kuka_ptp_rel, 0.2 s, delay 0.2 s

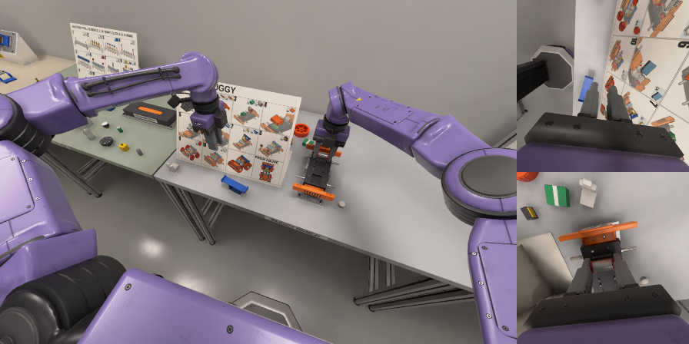R joints 108 2 52 50 102 90 15, 628 -49 935, 1 0 -100, -7 -100 0, 39. L joints 127 56 59 102 -38 -104 -21, 500 279 1012, 0 0 -100, 100 -7 0, 20. Torso joints 720. Base. Camera 120 23 1429, 59 19 -79, 30 -95 0

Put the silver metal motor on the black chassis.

R: PTP_REL {A1 0.15, A2 -0.04, A3 0.01, A4 -0.16, A5 0.02, A6 0.30, A7 -0.23}
R: GRIP(28.9)
L: PTP_REL {A1 -0.02, A2 -0.07, A3 0.01, A4 -0.10, A5 0.05, A6 -0.02, A7 -0.03}
